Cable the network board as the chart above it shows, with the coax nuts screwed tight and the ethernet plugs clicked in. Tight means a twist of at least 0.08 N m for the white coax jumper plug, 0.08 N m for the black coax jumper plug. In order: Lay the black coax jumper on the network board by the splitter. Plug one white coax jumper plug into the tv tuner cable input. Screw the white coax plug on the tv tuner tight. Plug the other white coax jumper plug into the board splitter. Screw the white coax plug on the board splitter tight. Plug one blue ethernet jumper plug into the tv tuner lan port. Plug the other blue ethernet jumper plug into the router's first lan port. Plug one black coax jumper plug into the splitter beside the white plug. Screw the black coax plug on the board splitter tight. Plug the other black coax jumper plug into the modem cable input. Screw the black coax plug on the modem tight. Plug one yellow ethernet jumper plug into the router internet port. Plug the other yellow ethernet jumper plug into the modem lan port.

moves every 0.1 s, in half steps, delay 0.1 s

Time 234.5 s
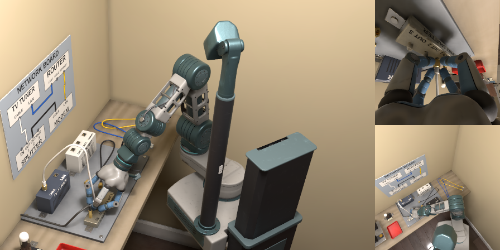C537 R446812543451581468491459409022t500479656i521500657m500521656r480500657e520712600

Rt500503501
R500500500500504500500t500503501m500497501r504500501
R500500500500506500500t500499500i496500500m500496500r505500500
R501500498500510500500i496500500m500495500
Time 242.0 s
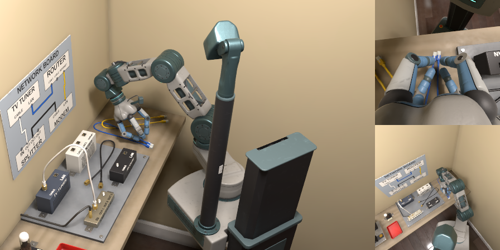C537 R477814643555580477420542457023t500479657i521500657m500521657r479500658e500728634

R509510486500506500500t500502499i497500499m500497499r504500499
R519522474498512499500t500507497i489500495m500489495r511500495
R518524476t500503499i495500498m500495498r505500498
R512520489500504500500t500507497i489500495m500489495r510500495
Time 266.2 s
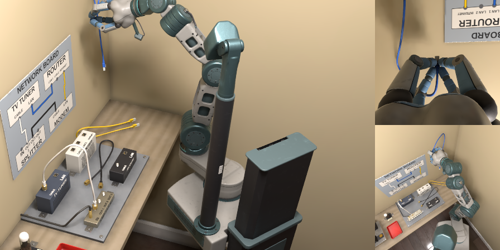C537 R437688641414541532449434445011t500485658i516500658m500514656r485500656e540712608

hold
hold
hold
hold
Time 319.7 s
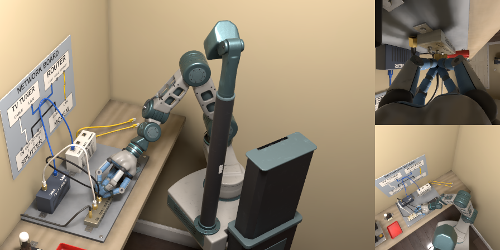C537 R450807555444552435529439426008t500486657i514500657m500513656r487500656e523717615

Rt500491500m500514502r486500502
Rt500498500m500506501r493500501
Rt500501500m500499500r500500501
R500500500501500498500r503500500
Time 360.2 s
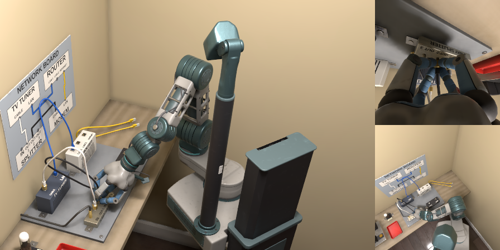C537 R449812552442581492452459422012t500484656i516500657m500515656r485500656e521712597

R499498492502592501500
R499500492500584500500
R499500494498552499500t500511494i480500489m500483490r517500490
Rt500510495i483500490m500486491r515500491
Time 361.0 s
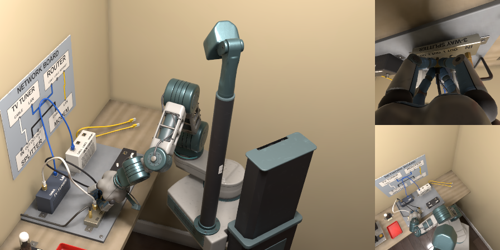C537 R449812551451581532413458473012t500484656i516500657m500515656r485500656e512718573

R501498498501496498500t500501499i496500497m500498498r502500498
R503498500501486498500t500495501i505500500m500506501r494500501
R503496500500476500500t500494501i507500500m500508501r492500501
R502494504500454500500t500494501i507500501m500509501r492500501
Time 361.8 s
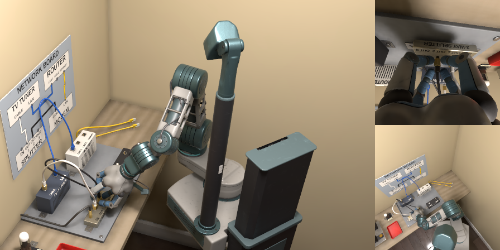C537 R449811552442581504438459433028t500477657i523500657m500524657r477500657e519713591

R505500504500406500500
R507500501498404499500i499500500m500500501
R503500500500404500500m500501501
R491500505499406502500
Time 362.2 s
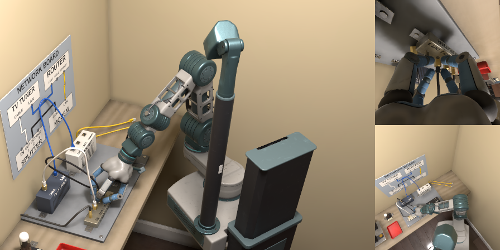C537 R449811553450582471485459410028t500477657i524500657m500525657r477500657e525711606

R490506509498406499500m500498499
R492506509498432499500
R496506505500470500500
Rm500498500
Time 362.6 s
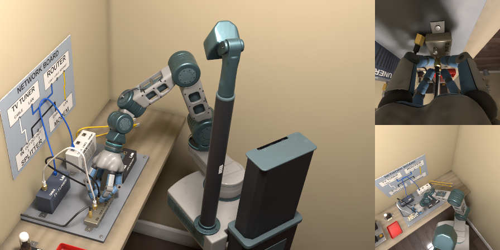C537 R448811552478581446545459420029t500477657i523500657m500525658r477500657e512715609

hold
Rm500499500
hold
Rt500505500i495500500m500495500r507500500
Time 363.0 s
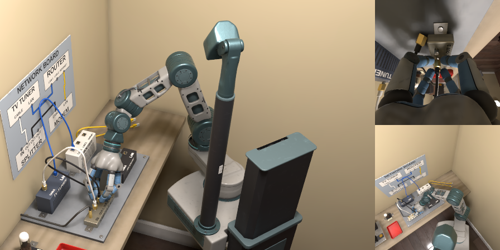C537 R448811553482581444550459424027t500477657i523500657m500523658r477500657e511716609

R500500500500502500500r510500500
R500500500500504500500t500505500i495500500m500495500r504500500
R500500500500508500500t500500499i495500500m500495500r505500500
R503500500500512500500t500499500i495500500m500495500r499500500
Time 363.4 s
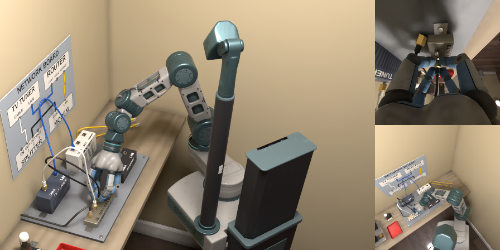C537 R448811553481581445549459423019t500481658i519500658m500519658r483500657e512715609

R503500500500522500500t500505498i493500497m500494497r507500497
R503500497500540500500t500512495i485500491m500485491r516500491
R504500495501564498500t500512494i484500490m500484490r518500490
R507500495501580498500t500512495i482500490m500482490r518500490
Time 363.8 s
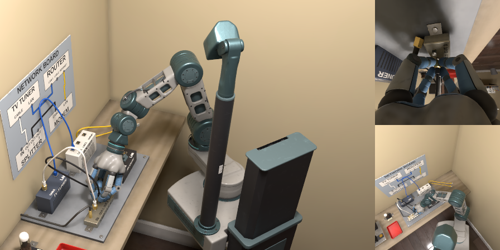C537 R449812553472581449534459415015t500482657i517500658m500516657r484500657e517714609

R506500492500588500500t500513494i480500489m500481489r520500489
R506500492500590500500t500514493i478500487m500479487r522500487e513500466
R505500491500590500500t500514492m500478487r523500487e492508447
R503500490499590502500e475510424
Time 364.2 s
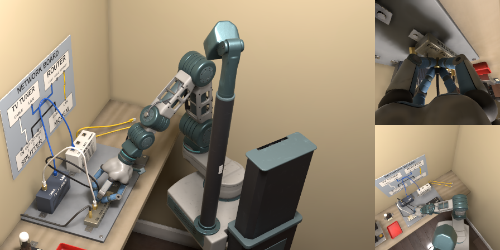C537 R449812552448582475478459411013t500483657i516500657m500516657r485500657e524711604

R501500490499590502500e465514408
R501498490500590500500e460520399
R498498490500590500500
R499500492500580500500
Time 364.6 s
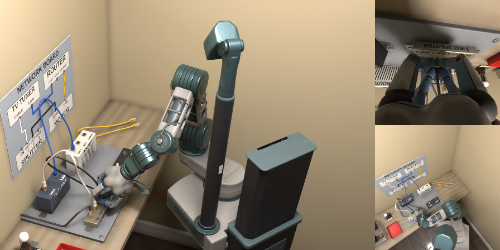C537 R449812552442581508434459438013t500483656i515500657m500515657r485500657e518714586

R499500494500548500500
hold
hold
hold
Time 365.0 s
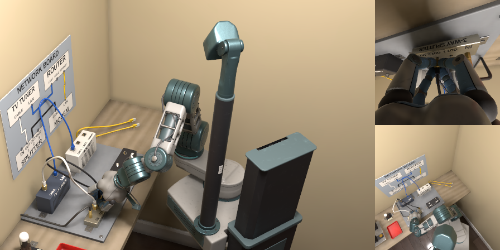C537 R449811551451581532413458473012t500483656i515500656m500515656r485500657e513718573

R501500498501498498500i480500488m500480488r522500487
R500500500501494498500t500508496i488500493m500488493r513500492
R502498501501484498500t500499500i500500499m500501499r500500498
R502496501500470497500t500494501i507500501m500508501r492500500
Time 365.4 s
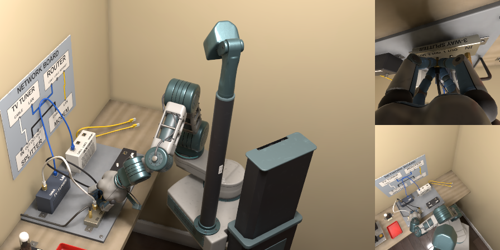C537 R449811551450581531414458471012t500483656i515500657m500515656r485500657e513718574

R502494504500446497500t500494501i508500501m500509501r492500500
R501494508501422498500t500495501i508500501m500509501r492500501
R501496508500410500500t500498501i503500501m500508502r497500501
R502498507498408499500i501500500m500507501
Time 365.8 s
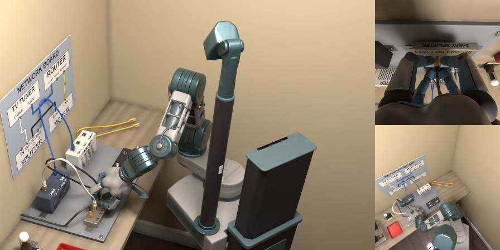C537 R449811552442581511431459441025t500477657i522500657m500521657r477500657e518714587

R501500506500406497500
R503500503501406498500r501500500
R504500501500404500500i499500500m500503501
R496500505500406500500
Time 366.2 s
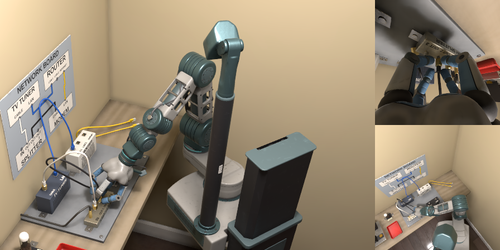C537 R449811552449582473483459410028t500477658i524500658m500524657r476500658e525711605

R489502507498406499500m500501501
R491506508498412499500m500498500
R494506508497444500500m500497500
Rm500497500
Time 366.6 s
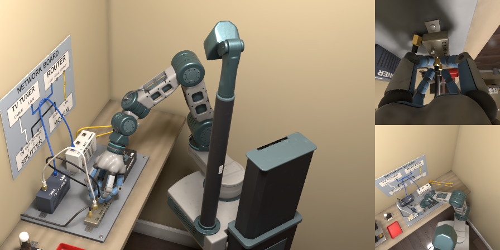C537 R449811552477581447543459419031t500477658i523500658m500526658r477500658e515715609

R502502501500496500500
hold
hold
hold
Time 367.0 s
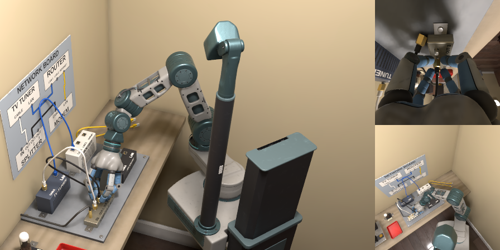C537 R448811553482581444550459424028t500477658i523500658m500523658r477500658e511716610

hold
R500500500500502500500t500506500i494500500m500494500r505500500
R500500500500504500500
R501500498500508500500t500506500i494500500m500494500r506500500
R501500498500512500500m500494500r506500500
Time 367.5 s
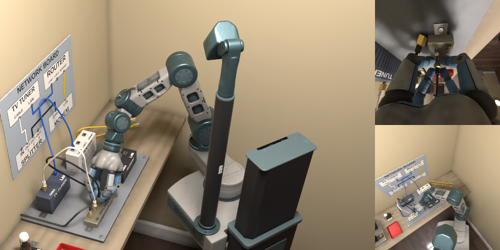C537 R448811553481581444549459423020t500481658i519500658m500520658r480500658e512716610

R501500498500520500500t500504498i494500498m500495498r504500498
R503500497500534500500t500510494i485500492m500487492r512500493
R505500494501558498500t500515492i478500487m500481488r519500488
R508500494501578498500t500512494i481500490m500484491r516500491
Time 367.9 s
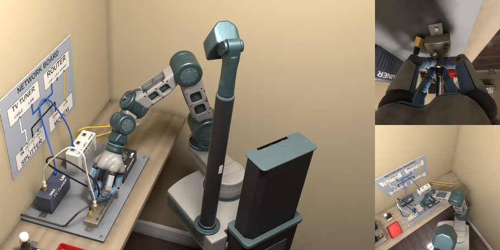C537 R448812553475581447539459418015t500483658i518500658m500516658r483500658e516714609

R508500494500588500500t500513493i479500488m500482489r518500489
R506500492500590500500t500514492i477500486m500480488r520500488
R505500491500590500500t500515492i476500486m500479487r522500487e493504450
R503498490502590501500
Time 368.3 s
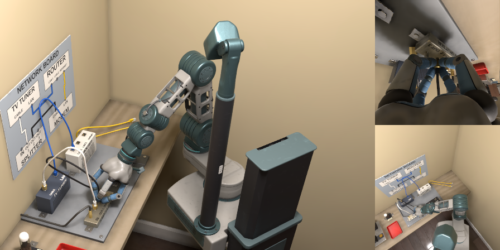C537 R449812552449582473481459411012t500484657i517500657m500515657r484500657e524711604

R502498491500590503500
R501498490500590500500
R498498490499590502500
R498498490499586502500
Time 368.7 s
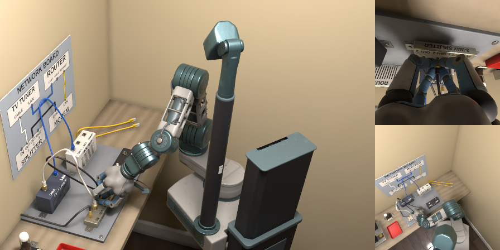C537 R449812552443581511431459440011t500485657i517500657m500515656r485500656e518714587

R498500493500556500500
R500500497
R501500498498504499500
hold
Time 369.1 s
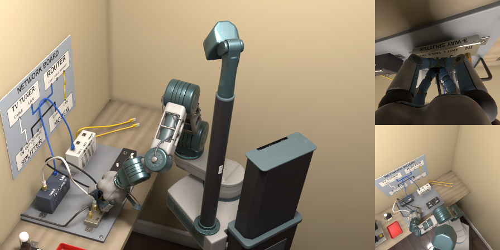C537 R449812551451581532413458472011t500485656i516500657m500515656r485500656e513718573

hold
Rm500478487
R500498500501498498500t500512493i480500488m500482489r518500489
R500498500501494498500t500503497i491500494m500493495r507500495
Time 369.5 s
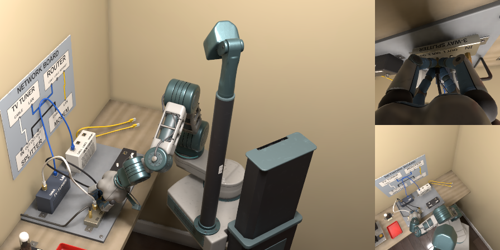C537 R449812551451581532413458473011t500485656i516500657m500515656r485500656e513718573

R502498501501484498500t500495500i503500499m500505500r496500500
R502496501500470497500t500493501i506500500m500508501r492500501
R502494504500446497500t500492502i507500501m500509502r492500502
R501494508500422500500t500496501i505500501m500509501
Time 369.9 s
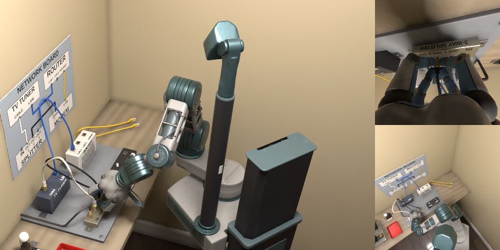C537 R449811551448581528416458465015t500482656i518500656m500516656r483500656e515717577

R501494508500410500500i502500501m500508502r498500501
R502498507500408497500m500507501
R501500506500408497500
R503500503498406499500
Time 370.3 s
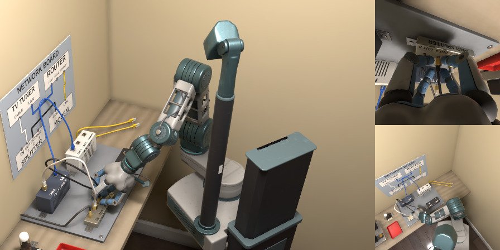C537 R448811553442581492454459421029t500477657i524500658m500525658r476500658e522712598

R504500501500404500500
R496500505500406500500m500503501
R489502507500406500500m500501501
R491506508498412499500m500497500
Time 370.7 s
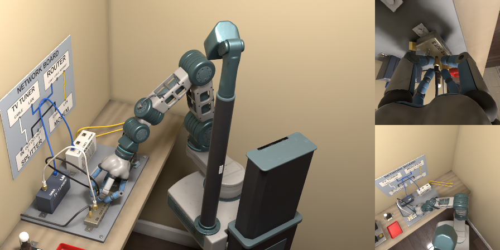C537 R449811552461582457514459410031t500477657i524500658m500527658r477500658e523712608

R495506506498444499500
R497506503500478500500
R502502501500496500500
Rm500499500
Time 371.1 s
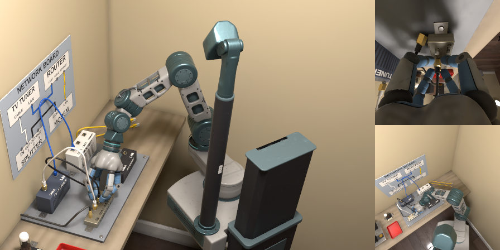C537 R448811553482581445550459424028t500477657i524500658m500524658r477500658e512716609

Rt500505501i494500500m500495500r506500500
R500500500500502500500t500505501m500495500
R501500498500504500500t500505500i494500500m500494500r506500500
R501500498500508500500t500506499i494500499m500494499r506500499
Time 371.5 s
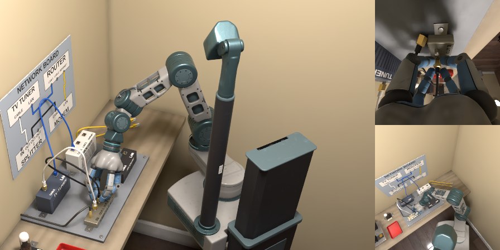C537 R448811553482581444550459424021t500480658i520500658m500521658r480500658e511716610

R501500498500510500500t500502499m500494499
R501500498500520500500t500507497i491500495m500493496r508500496
R504500498500536500500t500512494i483500490m500486492r516500491
R507500495500558500500t500512494i482500490m500485492r516500491
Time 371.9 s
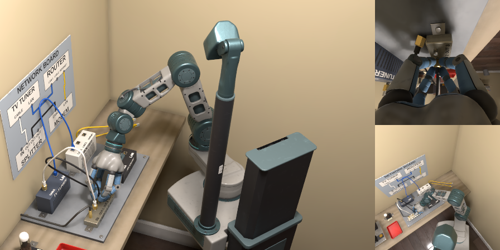C537 R448811553477581446542459419014t500482658i517500658m500516657r484500658e514715609

R508500494501578498500t500512494i482500490m500485492r516500491
R508500494501588498500t500513492i480500488m500483490r518500489
R506500492500590500500t500515492i478500487m500481489r520500488
R505500491500590500500t500515491i477500486m500480488r521500487
